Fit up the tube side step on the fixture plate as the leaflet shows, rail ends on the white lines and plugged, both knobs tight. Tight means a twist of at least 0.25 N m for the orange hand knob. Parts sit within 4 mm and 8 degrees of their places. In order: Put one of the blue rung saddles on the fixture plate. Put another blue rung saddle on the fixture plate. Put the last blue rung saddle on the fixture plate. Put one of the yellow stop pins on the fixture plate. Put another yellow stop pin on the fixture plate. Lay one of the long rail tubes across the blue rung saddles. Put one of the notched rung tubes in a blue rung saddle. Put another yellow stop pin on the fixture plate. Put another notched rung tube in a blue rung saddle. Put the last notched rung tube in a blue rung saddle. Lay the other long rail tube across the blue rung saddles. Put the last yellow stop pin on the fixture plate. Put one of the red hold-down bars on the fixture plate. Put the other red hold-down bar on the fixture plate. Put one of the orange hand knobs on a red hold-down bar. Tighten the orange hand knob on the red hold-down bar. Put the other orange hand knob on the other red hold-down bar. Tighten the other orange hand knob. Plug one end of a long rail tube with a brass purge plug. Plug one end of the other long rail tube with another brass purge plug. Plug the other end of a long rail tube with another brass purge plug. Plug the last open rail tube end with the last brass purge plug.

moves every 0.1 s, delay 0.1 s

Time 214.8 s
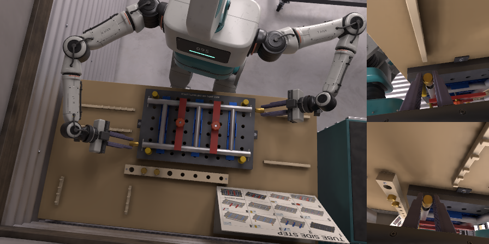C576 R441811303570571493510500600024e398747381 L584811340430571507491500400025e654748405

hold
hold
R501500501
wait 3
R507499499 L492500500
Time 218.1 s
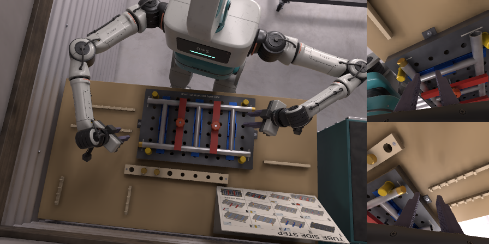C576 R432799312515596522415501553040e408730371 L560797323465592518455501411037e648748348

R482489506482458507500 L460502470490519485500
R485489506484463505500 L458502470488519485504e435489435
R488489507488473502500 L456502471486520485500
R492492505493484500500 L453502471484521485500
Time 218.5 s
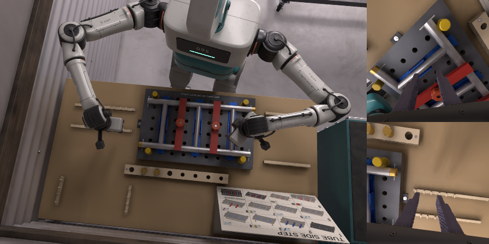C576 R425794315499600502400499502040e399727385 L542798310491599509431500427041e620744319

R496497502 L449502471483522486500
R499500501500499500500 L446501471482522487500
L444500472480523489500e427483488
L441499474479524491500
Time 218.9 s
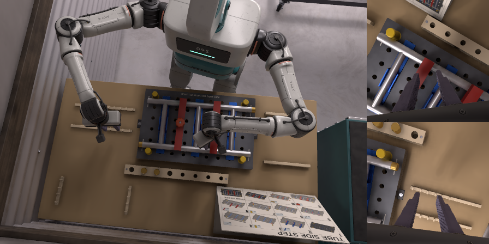C576 R424793316499600499400499496040e398727387 L522798299509599486414501449041e595740309

L439499476478524492500
L438500477477523494500
L436499478477523496500
L436501480478523498500
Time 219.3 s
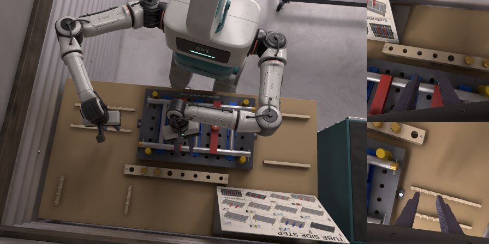C576 R424793316499600500400499496040e398727387 L495797289510587452402500481041e566735309

L438506482480521500500e462503512
L450512486485516501500e471507510
L469518491491510501500e482510506
L485517495496505501500
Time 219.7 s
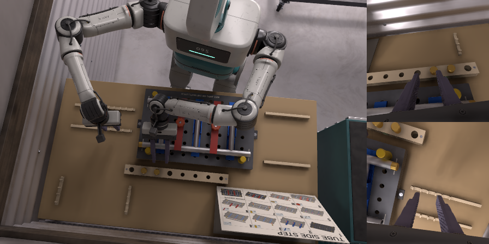C576 R424793316499600500400499496040e398727387 L471801282495572430400500508041e546737315

hold
hold
hold
hold
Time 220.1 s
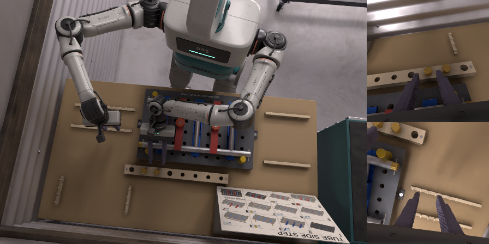C576 R424793316499600500400499496040e398727387 L469804282493571430400500509041e546738315

L500508493
L499514486
L499518482
L498518483
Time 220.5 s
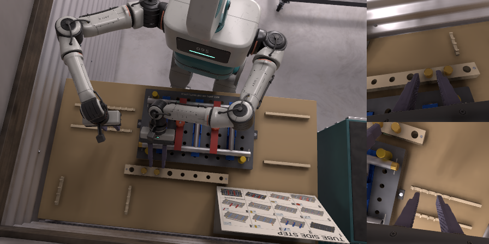C576 R424793316499600500400499496040e398727387 L469809277493571430400500509041e546742315

L498514486
L499510490500500500460
L499505495
L500503498
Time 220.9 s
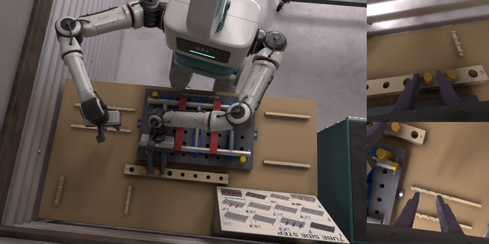C576 R424793316499600500400499496040e398727387 L469813272494571430400500509041e545745315

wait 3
L500500500
hold
hold
L500489500
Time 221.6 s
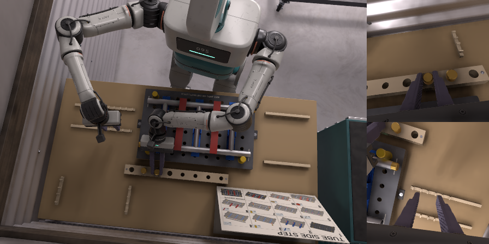C576 R424793316499600500400499496040e398727387 L469814272493571430400500509025e545745315

R501500498 L501479500
R509501492496500499500 L506475499
R518503483491501499500 L515479498502497500500
R528505471482503500500e501497500 L533485498509491500500
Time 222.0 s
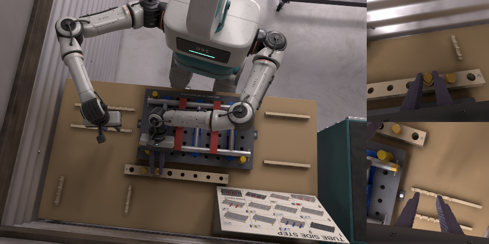C576 R427794313500600496400500496040e398727386 L470806272494571430400500509025e549740314

R536505460474505501500e500498501 L551490498515485500500
R542505455470506501500 L562494498520480501500
R543506454469505500500 L566497499523476502500e541497490
R540510458470504501500 L567498501525475505500e548498492
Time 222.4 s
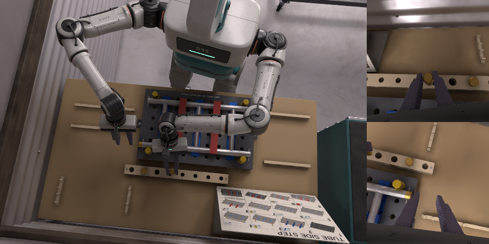C576 R442796296497591459400499504040e400728383 L493802271507586449401499485025e565738309

R536513464472504501500 L565498503524475507500
R526516476480503500500 L562497505522476509500
R514515487488501500500 L559497507521476510500
R505510494 L555496510520477512500
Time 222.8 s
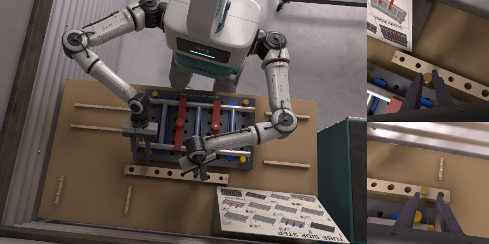C576 R455802283493573432400500509040e403734375 L520801272508599485413499450025e589740308

R501504498498500500500 L552496512518478513500e559510512
L550496513515479514500e560508518
L547496514514480514500
L545495515513481515500
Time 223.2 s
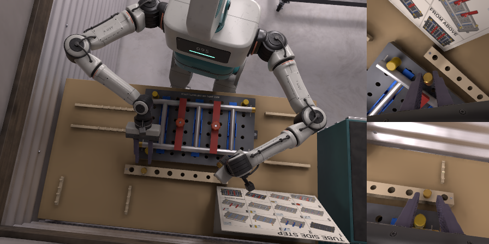C576 R456804283493571430400500509040e403735375 L542799278487599509434499425025e615744315

R500499500 L543494516512481516500
L542494516510481516500
L541496515509482516500
L539501514507482517500
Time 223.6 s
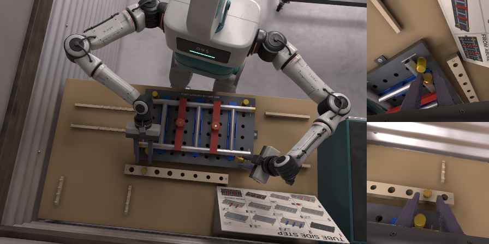C576 R456804283493571429400500509040e403735375 L561797284460590517459499409025e637749333

L537507512506483517500
L532517510504484516500
L525527507503486513500
L515529504502490509500
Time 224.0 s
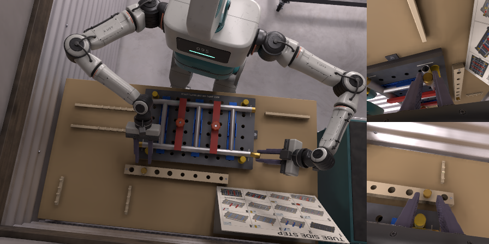C576 R456804283493571429400500509040e403735375 L576802289435576511483499401025e650750353

L507526501501494505500
L502516500
hold
hold
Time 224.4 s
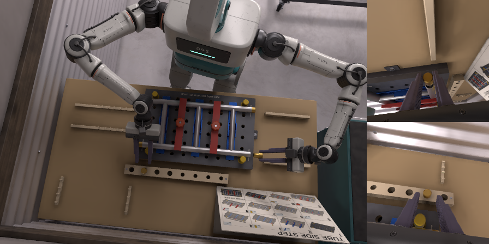C576 R456804283493571430400500509040e403735375 L579811290430571506491500400025e651750355

hold
R500507493 L493499501
R499514486 L486499501
R499518483 L483500501
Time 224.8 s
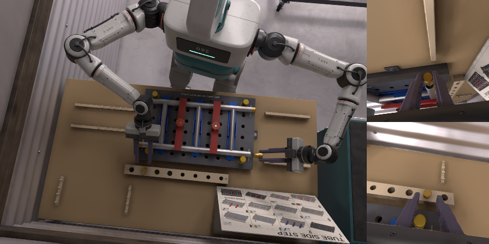C576 R456806281493571429400500509040e405737373 L577811290430571506491500400025e651750354

R499517484 L484500502500500501500
R499514487e507505491 L485500501500500501500
R498510490500500500460 L487500501
R500505494 L493500500
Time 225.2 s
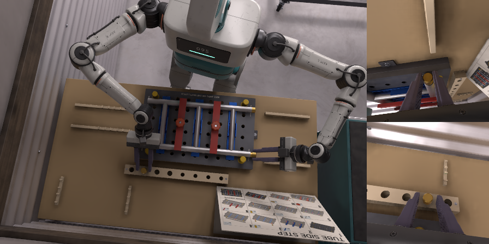C576 R455812275493571430400500509040e407740370 L571811291430571507490500400025e651751353

R500503498 L497500500
hold
hold
hold
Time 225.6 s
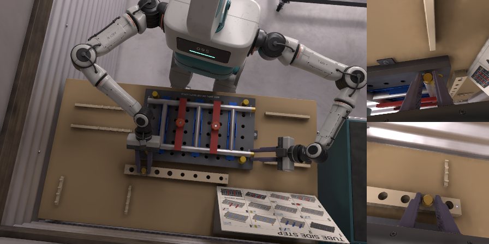C576 R455813273493571430400500509024e408740369 L570811291430571507491500400025e650751353

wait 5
R499500500
hold
hold
hold
L497500500500500501512
hold
hold
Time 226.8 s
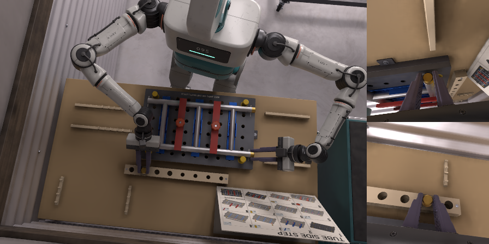C576 R455813273493571430400500509024e408740369 L570811291430571507491500400025e650751353

hold
hold
hold
R500495500 L504497500
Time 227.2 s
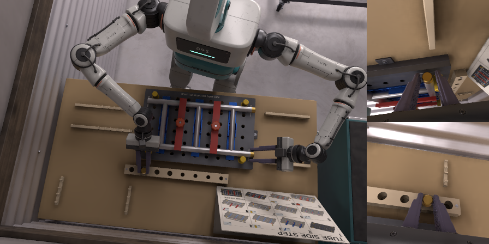C576 R455813273493571430400500509024e407740369 L569811291429570507491500400037e650751352

R500485500 L510491499
R499473501501502500500 L513482499500500500511
R498467504504505499500 L511474499
R495467515511511498500 L509467499500500500526
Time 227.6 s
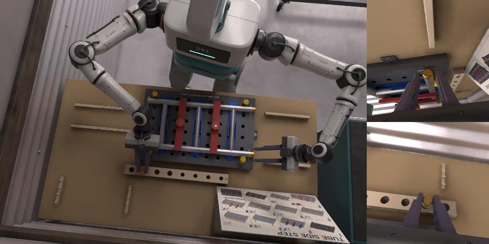C576 R454804274491573432401500513024e408735370 L573804290429570507491500400037e651750355

R492471533520520495500e512468498 L509461499
R490480550526527491500 L508462499500500500524
R490491562529531488500 L503470500
R490502567529532484500 L499482500
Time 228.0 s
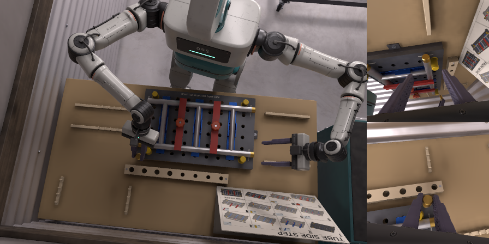C576 R450795293483593466412501548024e410725370 L576788290429571506491500400070e652748355

R491506567527533480500 L499492500
R493507567525533477500e475511527
R495506565522532475500e469516538
R496505561518531474500e466522548
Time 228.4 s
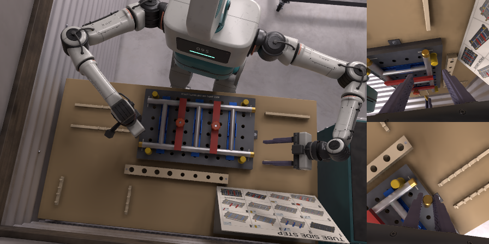C576 R447797322509599505445501583024e400729382 L576786290429571507491500400070e651749355

R497505556514530473500e467525558
R497507549511528474500
R498509543508525475500
R498513536505523477500
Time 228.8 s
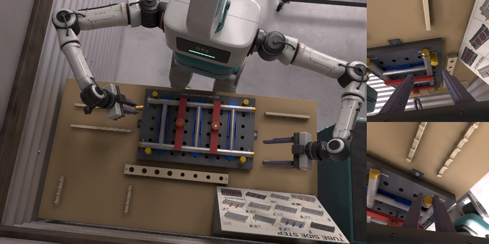C576 R446800343550587507484501599024e388741409 L576786290429570507491500400070e651748355

R498518529502521479500
R499521520501516484500
R499523512500510490500
R500518505500504496500
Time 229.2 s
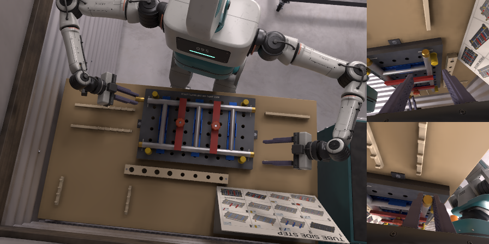C576 R446807352569573495507500600024e387747427 L576786290429570507491500400070e651748355

R500508501500501499500
R499502500
hold
hold
R508499499
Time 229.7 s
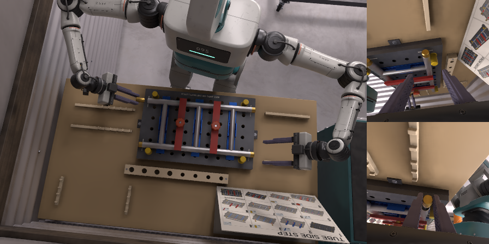C576 R446811353570571493509500600024e387749430 L576786290429571507491500400070e651748355

R515499499
R517500499500500499500
R515500498
R514499499
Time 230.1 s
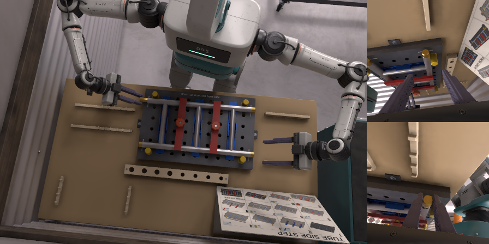C576 R451811352570571493510500600024e387749428 L576786290429571507491500400070e651748355

R513499500
R508500500
hold
hold
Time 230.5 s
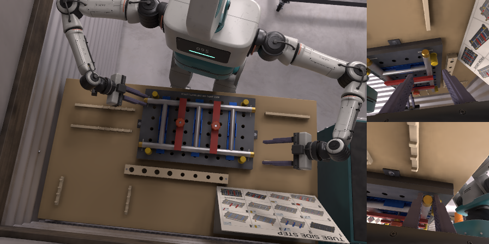C576 R455811351570571493510500600024e387749427 L576786290429571507491500400070e651748355

hold
R503500501500500500512
hold
hold
hold
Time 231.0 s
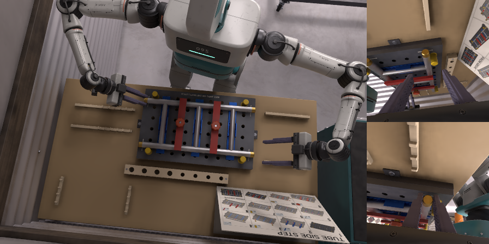C576 R455811352570571493510500600027e387749427 L576786290429571507491500400070e651748355

hold
hold
R496497500
R491491500
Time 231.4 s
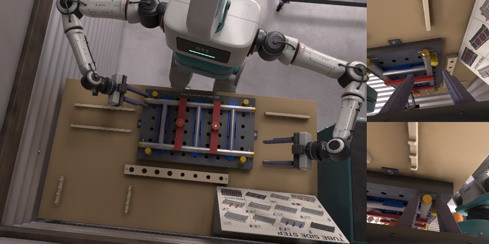C576 R456811352570571493509500600036e387749427 L576786290429571507491500400070e651748355

R488482501500500500511
R489474501
R490467501500500500526
R491460501
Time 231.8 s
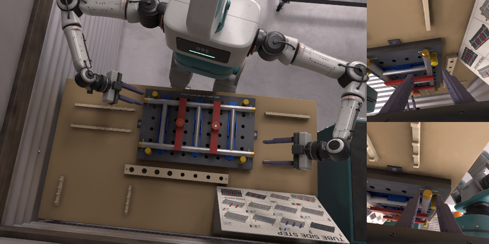C576 R451802352570571493510500600057e387748430 L576786290429570507491500400070e651748355

R493462501500500500507
R497470500
R500481500
hold
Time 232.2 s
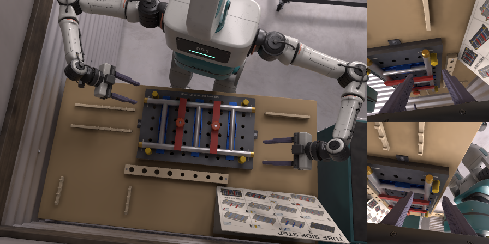C576 R448787352570571493510501600069e388746431 L576786290429570507491500400070e651748355

hold
hold
hold
hold
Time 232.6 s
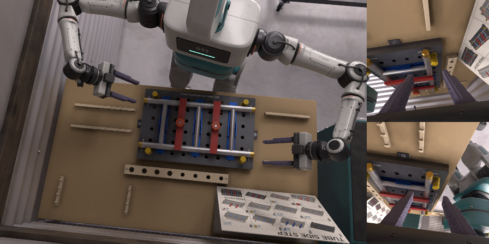C576 R449786352570571493510500600069e388746431 L576786290429571507491500400070e651748355

hold
hold
hold
hold
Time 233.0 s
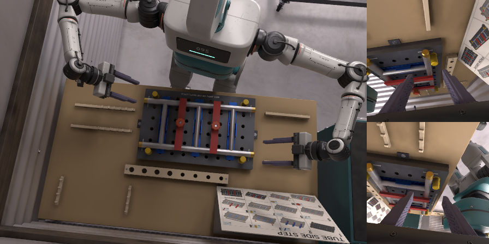C576 R449786352570571493510500600069e388746431 L576786290429571507491500400070e651748355

hold
hold
hold
hold
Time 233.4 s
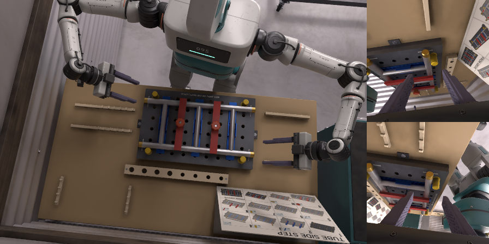C576 R449786352570571493510500600069e388746431 L576786290429571507491500400070e651748355

done
